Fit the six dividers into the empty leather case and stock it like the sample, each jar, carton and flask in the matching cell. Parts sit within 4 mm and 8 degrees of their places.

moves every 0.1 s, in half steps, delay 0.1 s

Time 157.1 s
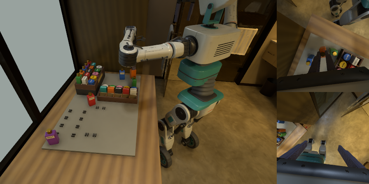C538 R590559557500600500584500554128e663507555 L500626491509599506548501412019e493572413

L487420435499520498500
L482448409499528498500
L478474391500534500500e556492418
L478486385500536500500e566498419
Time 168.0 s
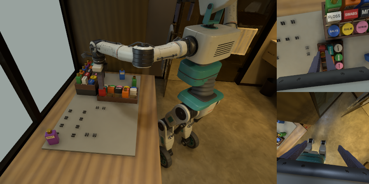C538 R590559557500600500584500554128e663508555 L452641440500600500505500600019e509563392

hold
hold
L500500500500500500510
L500500500500500500509
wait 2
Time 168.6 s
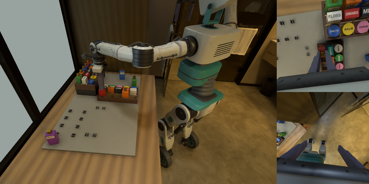C538 R590559557500600500584500554128e663508555 L452642440500600500505500600026e509563392

hold
hold
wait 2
L499474496501498502500
L493450486501496504500
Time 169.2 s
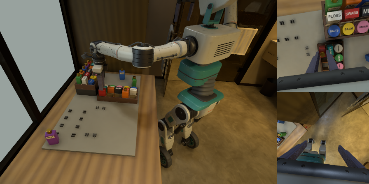C538 R590559557500600500584500554128e663508555 L452641440500600500505500600028e509563392

L475456454501486508500
L456474418499476515503e531492474
L447490400498472518500
L443498395499470520500
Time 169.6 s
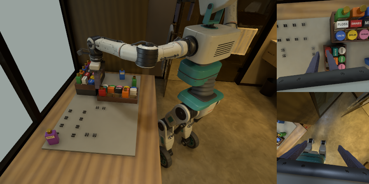C538 R590559557500600500584500554128e663507555 L445633427491600499492500600028e515561387

L442500393497468520500
L442500393495468521500
L444502392492470520500
L444502392492470520503
